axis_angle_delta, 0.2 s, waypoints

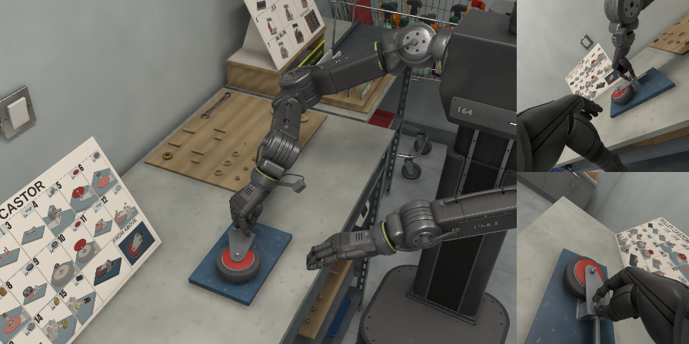R 553 -395 73, 0 0 -100, 92 -40 0, 0, tips 5 32 105, 21 45 106, 5 38 59, -8 34 54, -18 35 47. L 588 -168 117, 12 -27 -96, -41 87 -29, 81, tips 13 10 103, 18 -89 104, 3 -90 105, -11 -90 102, -24 -88 86. Base. Camera 1316 101 938, -68 -41 -61, -52 85 0

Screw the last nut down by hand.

right position: 0.0 0.0 -0.1; rotation: 0.11 0.11 0.99 0.5; thumb: 1.4 1.2 -0.5; index: -0.4 -1.2 -0.6; middle: 0.0 0.0 0.0; ring: 0.0 0.0 -0.1; little: 0.0 0.0 0.0
left position: -0.1 0.1 0.0
base: 0.0 0.0 0.0
